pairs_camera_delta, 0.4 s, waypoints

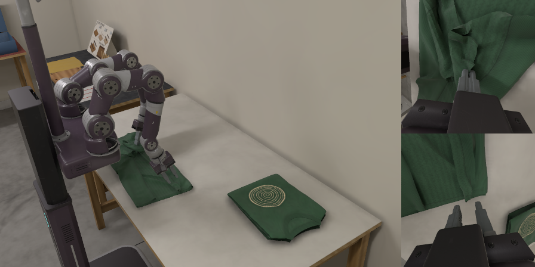R -129 195 1766, 37 72 58, 79 -57 20, 30. L -339 49 2143, -28 94 21, 70 5 71, 2. Base. Camera 1137, -6 -86 -50

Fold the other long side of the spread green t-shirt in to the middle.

R: position x=+0 y=+0 z=+0 | L: position x=-14 y=-13 z=-23 rotation rx=+7.1 ry=-0.8 rz=-8.0 grip=-2 | base forward=+0 left=+0 turn_left=+0.0
